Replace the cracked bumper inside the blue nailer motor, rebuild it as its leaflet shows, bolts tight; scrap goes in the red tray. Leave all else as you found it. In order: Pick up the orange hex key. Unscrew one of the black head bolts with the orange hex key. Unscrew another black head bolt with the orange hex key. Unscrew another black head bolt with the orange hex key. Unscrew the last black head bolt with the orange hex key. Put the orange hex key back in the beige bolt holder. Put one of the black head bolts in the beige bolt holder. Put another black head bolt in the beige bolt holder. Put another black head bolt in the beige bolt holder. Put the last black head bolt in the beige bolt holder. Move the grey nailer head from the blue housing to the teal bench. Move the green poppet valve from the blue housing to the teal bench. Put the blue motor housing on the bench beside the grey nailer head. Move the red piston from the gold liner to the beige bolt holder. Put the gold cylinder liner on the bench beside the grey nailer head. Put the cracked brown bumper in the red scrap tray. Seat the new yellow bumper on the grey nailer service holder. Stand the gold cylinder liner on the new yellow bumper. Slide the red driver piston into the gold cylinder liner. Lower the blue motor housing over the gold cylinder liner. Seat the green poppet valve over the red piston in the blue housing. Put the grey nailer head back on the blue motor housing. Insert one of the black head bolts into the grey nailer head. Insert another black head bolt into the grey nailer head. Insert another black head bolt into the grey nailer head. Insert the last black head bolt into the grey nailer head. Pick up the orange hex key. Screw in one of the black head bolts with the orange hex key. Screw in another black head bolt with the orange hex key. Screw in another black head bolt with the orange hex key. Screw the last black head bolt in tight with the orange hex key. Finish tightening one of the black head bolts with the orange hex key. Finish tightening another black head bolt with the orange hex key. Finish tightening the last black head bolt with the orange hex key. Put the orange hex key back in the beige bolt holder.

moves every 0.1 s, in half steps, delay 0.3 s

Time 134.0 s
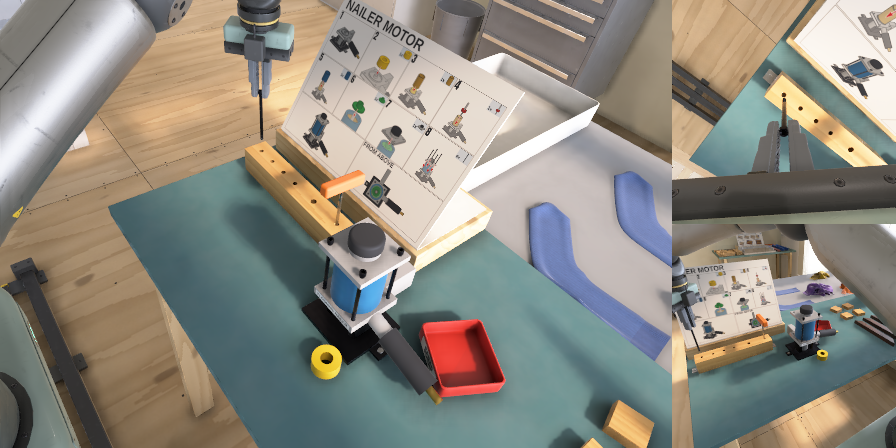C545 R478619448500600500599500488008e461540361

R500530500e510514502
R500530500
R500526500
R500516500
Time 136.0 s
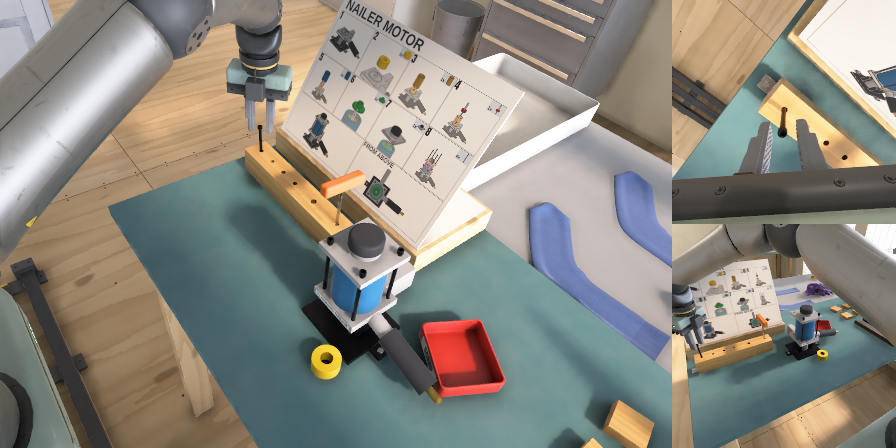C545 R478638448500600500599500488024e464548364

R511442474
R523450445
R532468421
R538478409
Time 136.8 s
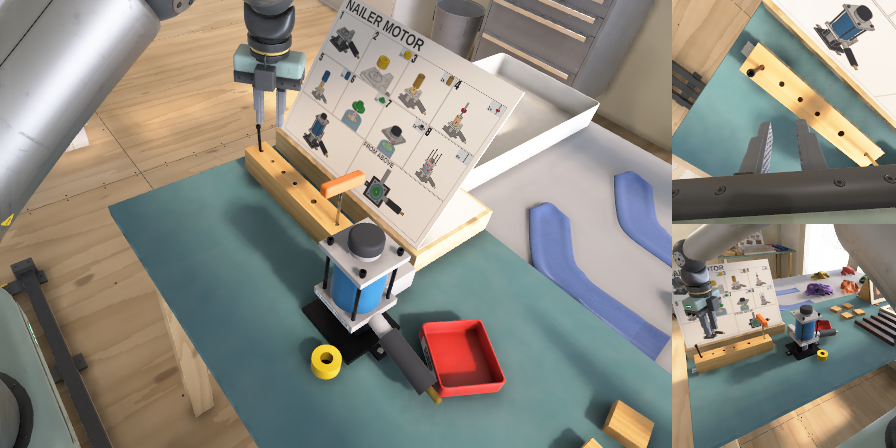C545 R484624431500600500599500488024e467531349

R538480407
R540480407
R538480407
R540482407
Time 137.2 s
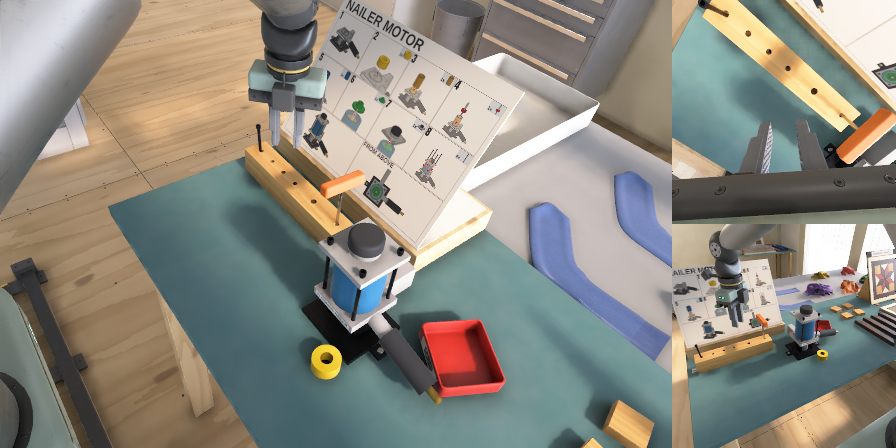C545 R493620410500600500599500488024e469520333

R540482407
R540480405
R538480405
R538482407
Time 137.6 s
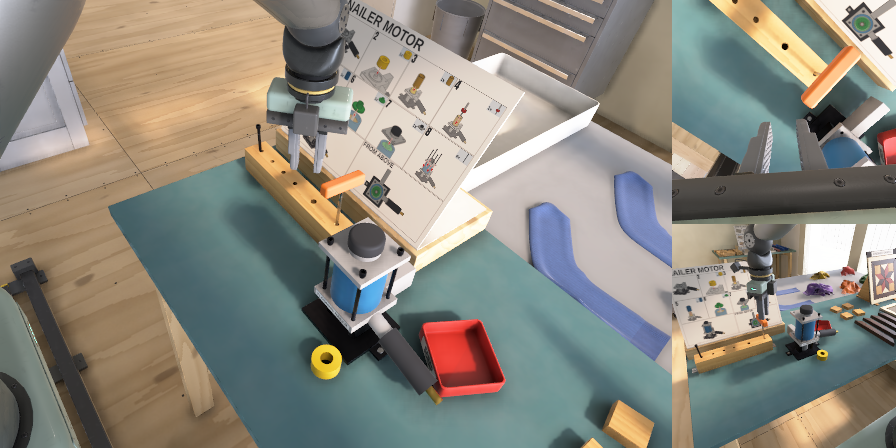C545 R502615390500600500599500488024e468512319

R540482407e487484448
R540482407e487486450
R538484409e485488456
R532496421
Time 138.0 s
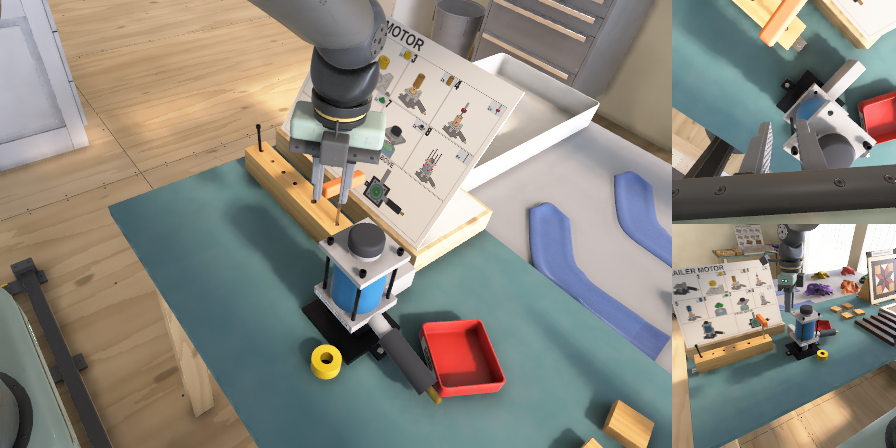C545 R511611369500600500599500488024e464507307

R524508439
R515520466
R506524488
R500518498
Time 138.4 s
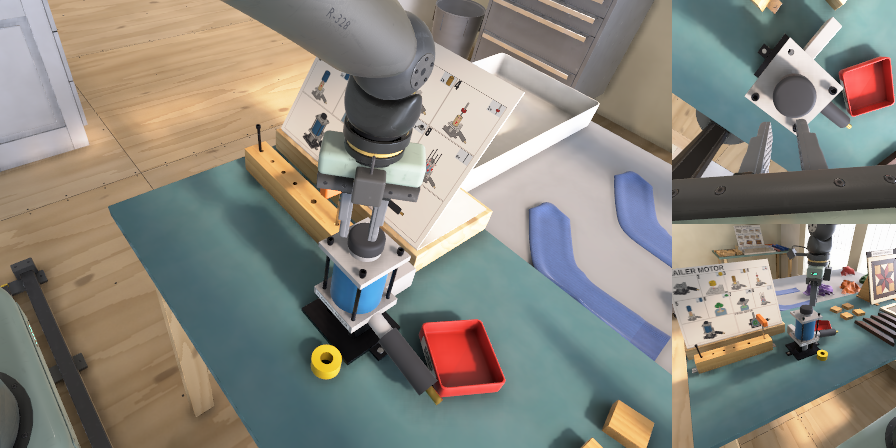C545 R519608350500600500599500488024e461504297

hold
R500500500
hold
hold
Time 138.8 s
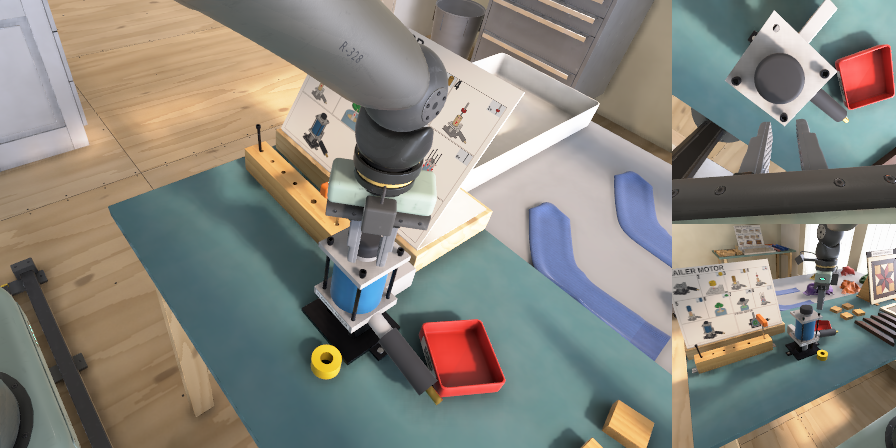C545 R521612345500600500599500488024e463505296

R500508500
R500518500
R500528500
R500534500
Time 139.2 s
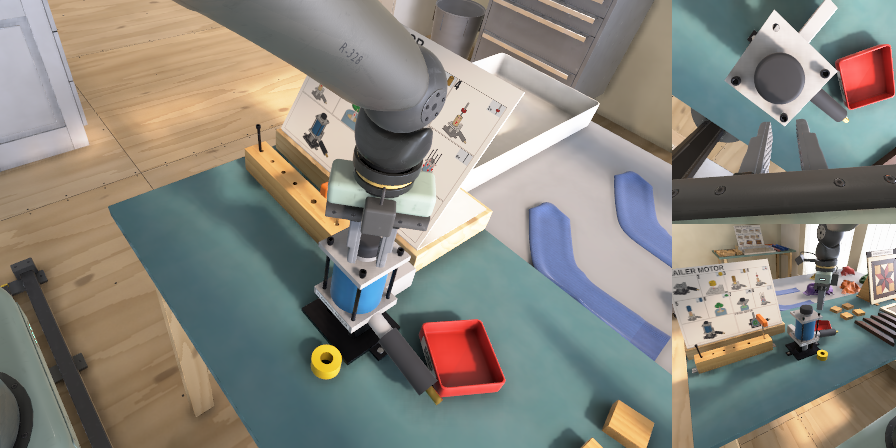C545 R521613345500600500599500488024e463505296

R500530500
R500520500
hold
R500502500
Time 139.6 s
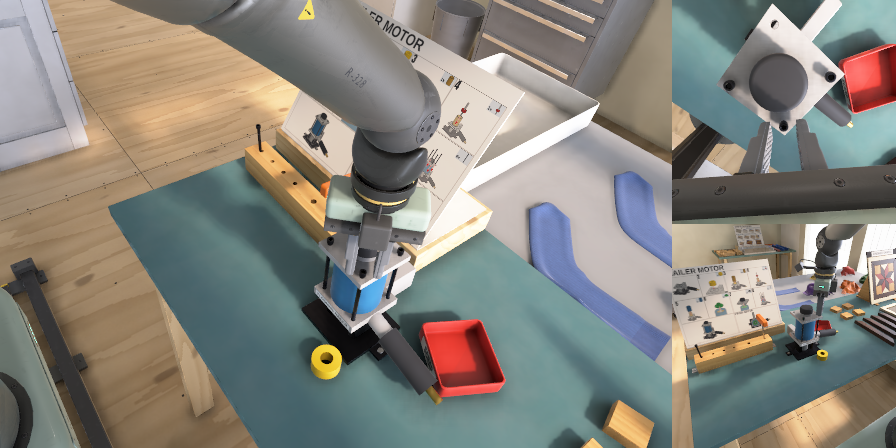C545 R521619345500600500599500488024e466507296

R500500500500500500476
hold
hold
hold
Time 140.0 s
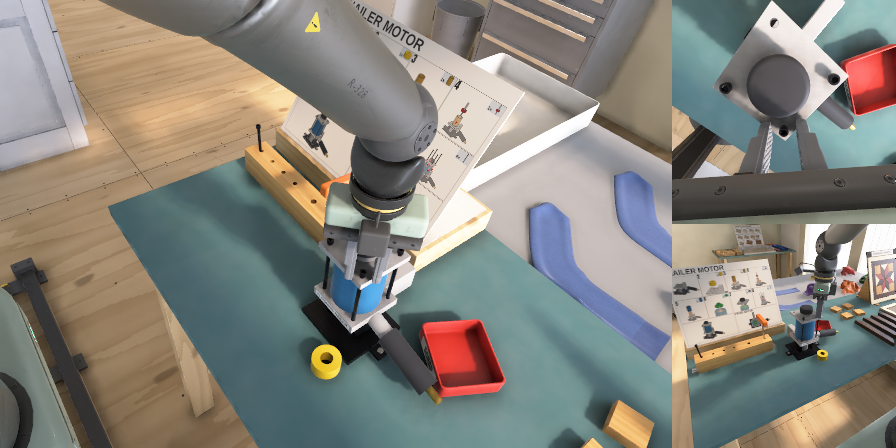C545 R521621345500600500599500488024e467508297

R500498500
R500486500
R500470500
R500442500
R500416500
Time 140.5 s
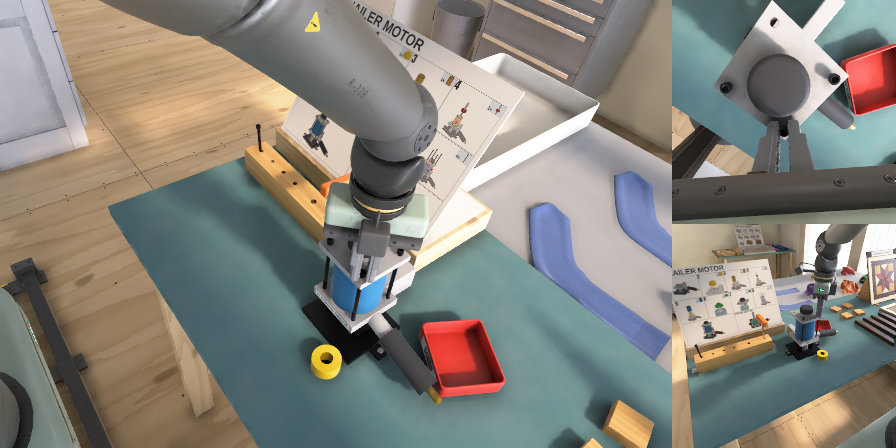C545 R521620345500600500599500488008e467508297

R500402500
R500398502
R496408512500498500500
R489424526500494500500
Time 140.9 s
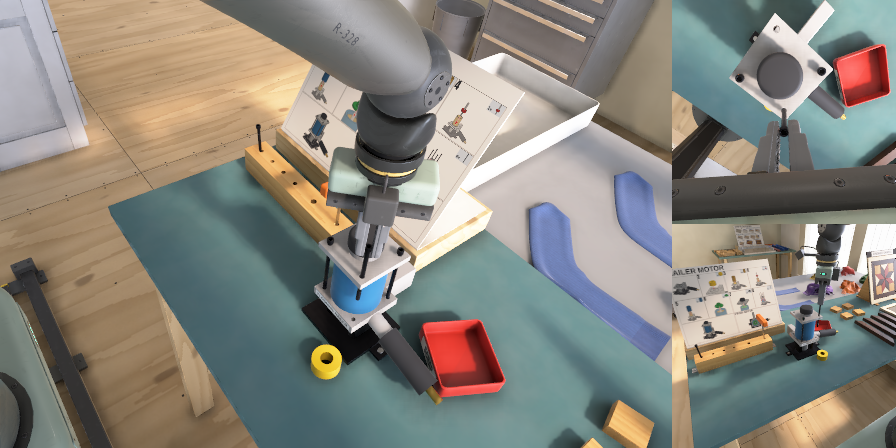C545 R521606345500600500599500488008e461504296

R479454557500488500500
R470482583500482500500e514506518
R464504595500478500500
R462514595500478500500
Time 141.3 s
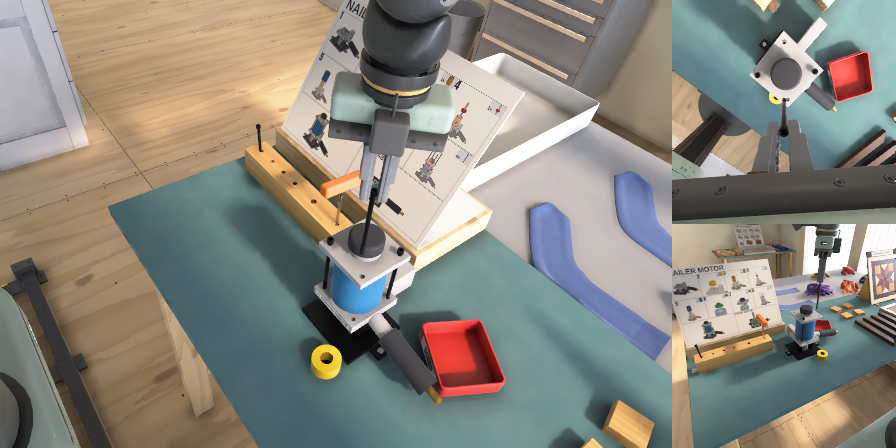C545 R519587350500600500600500491008e452500296

R462524597500478500500
R464532597500476500500
R464536595502476500500
R464534593502478500500
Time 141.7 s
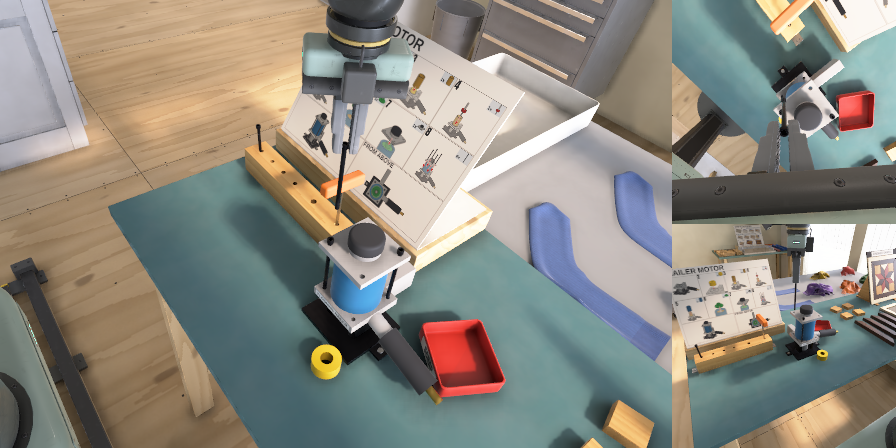C545 R511588370500600500600500507008e456502301

R464534593500478500500
R464534595500478500500
R464534595502478500500
R464534593502478500500
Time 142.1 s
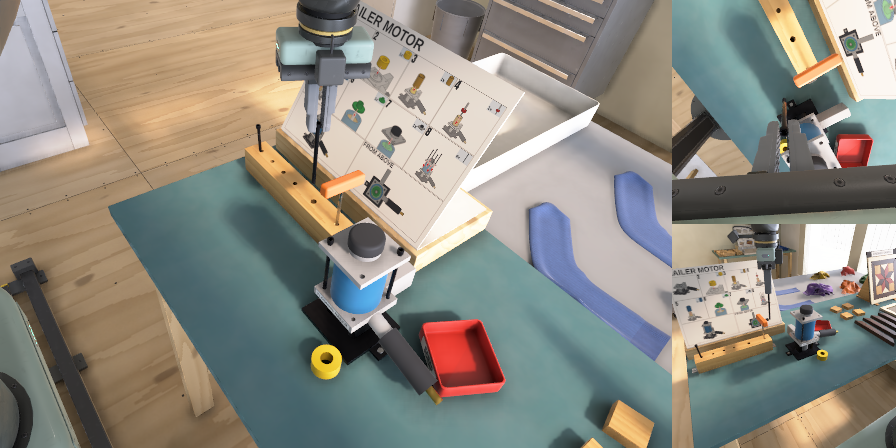C545 R503596391500600500597500525008e464508312

R464534593500478500500e522550567
R464534595500476500500
R464534595502476500500
R464534591502478498500
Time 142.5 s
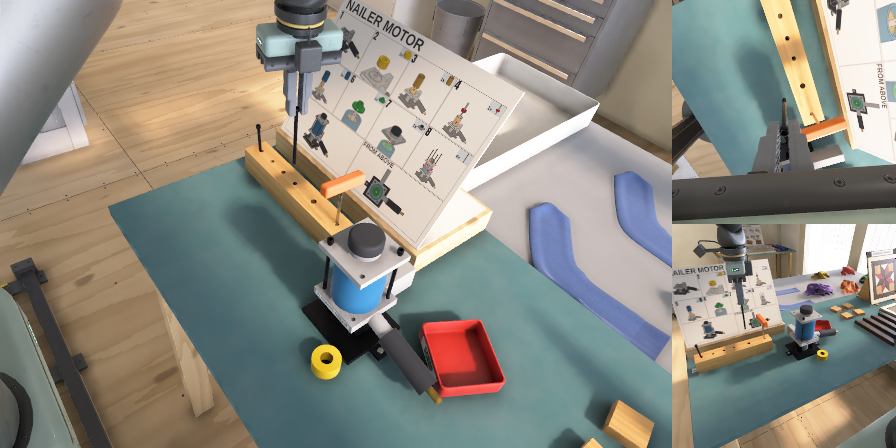C545 R495603411500600500591500541008e469517327

R468540583500480498500
R474542571500484500500
R485540542502490500500
R494532516502496500500
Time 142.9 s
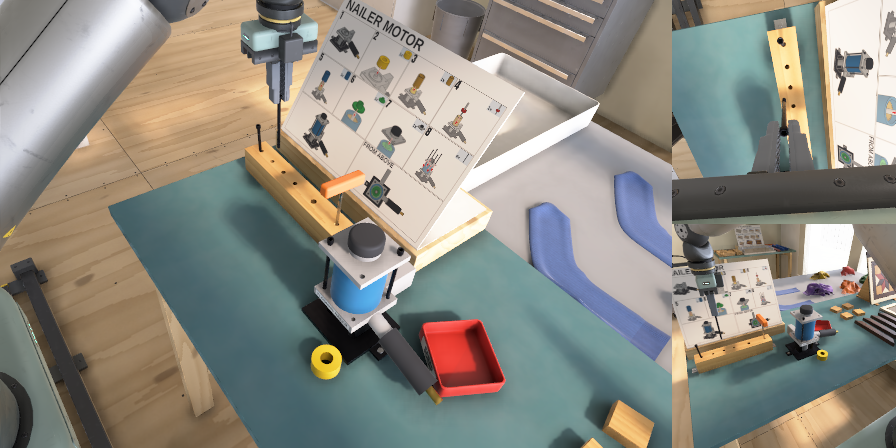C545 R487611432500600500583500556008e471529343

R498516502
hold
R500500500
hold
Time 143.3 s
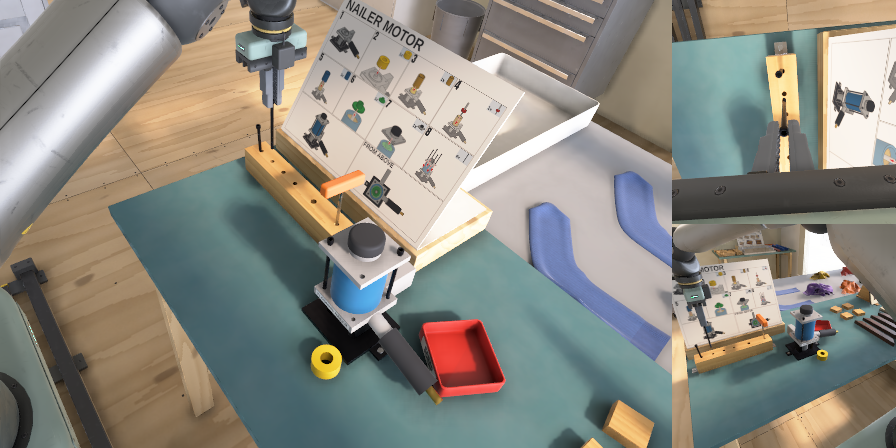C545 R484619440500600500579500561008e470538353

hold
R500508500
R500520500498500500500
R500530500
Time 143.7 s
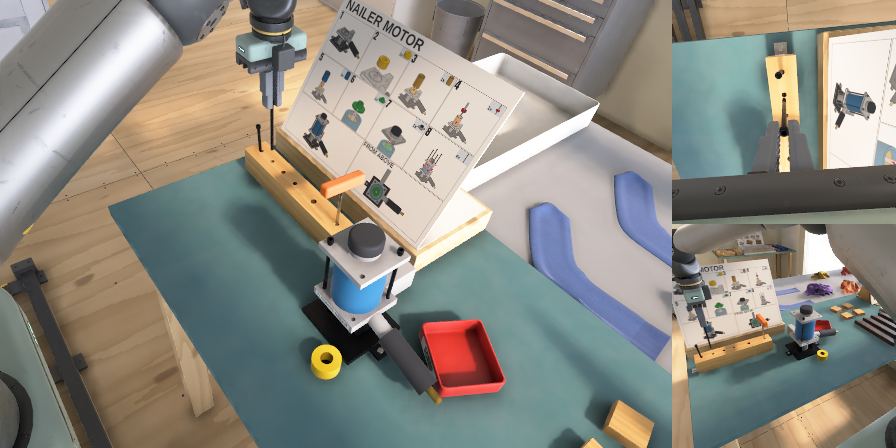C545 R484619440500600500579500561008e470538353

R500532500
R500526500
R500516500
R500508500
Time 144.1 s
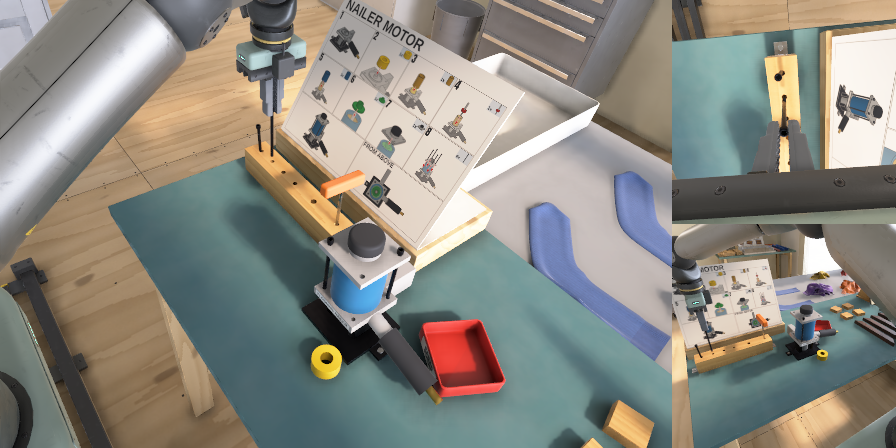C545 R484624440500600499579501561008e471540354

hold
hold
hold
R500512500
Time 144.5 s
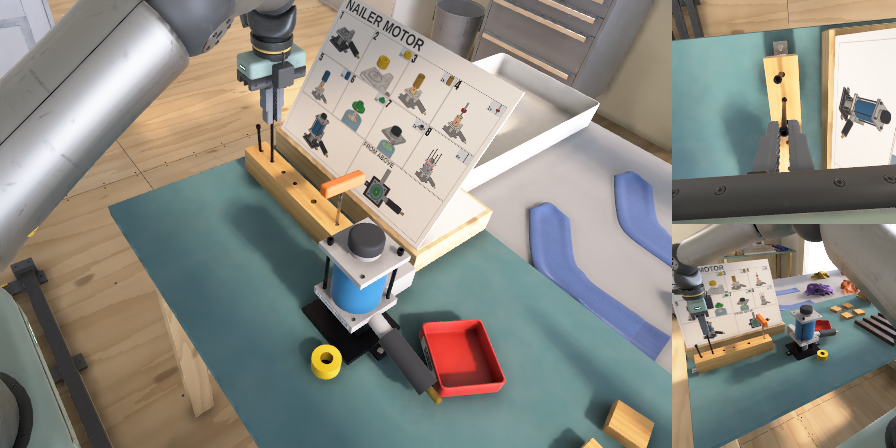C545 R484627440500600499579500561008e471542355

R500528500
R500542500
R500546500
R500536500e508518504
R500522500500500500516e508514502
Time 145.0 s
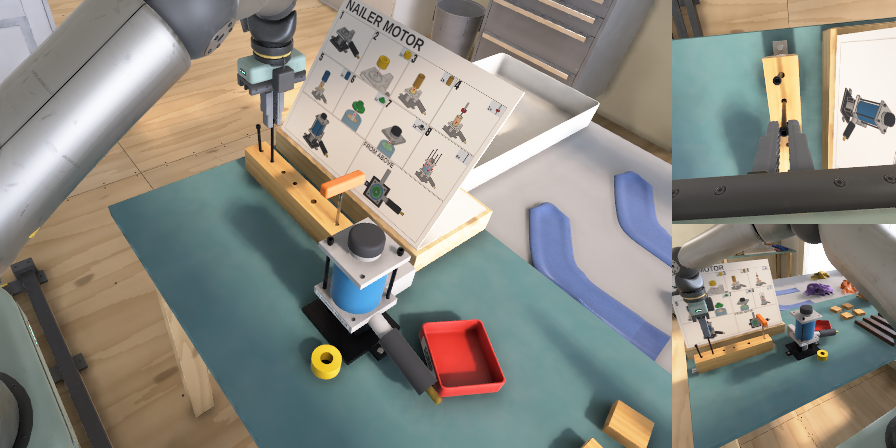C545 R484630440500600499579501561008e471543355

R500510500
hold
hold
hold
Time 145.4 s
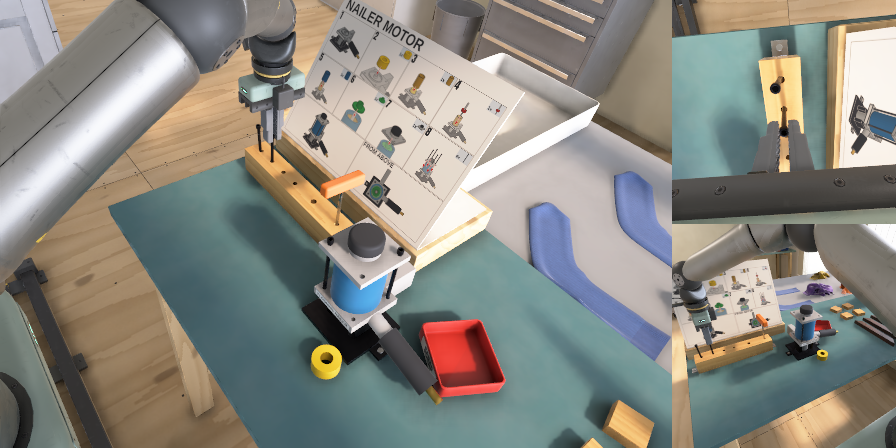C545 R484638440500600499579501561014e473547357

hold
hold
R500486500
R500472498
